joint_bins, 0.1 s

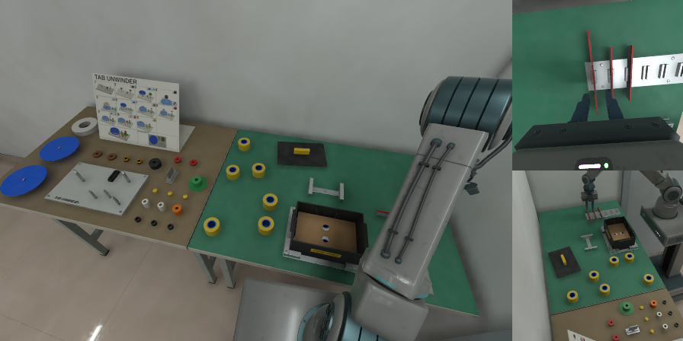R joints 16 43 -24 102 26 40 39, 491 -288 897, 0 0 -100, -100 6 0, 29. Torso joints 563. Base. Camera 0 162 1570, 64 11 -76, 17 -99 0

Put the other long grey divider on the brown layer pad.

131 132 129 124 129 128 127 68 128 128 128 128
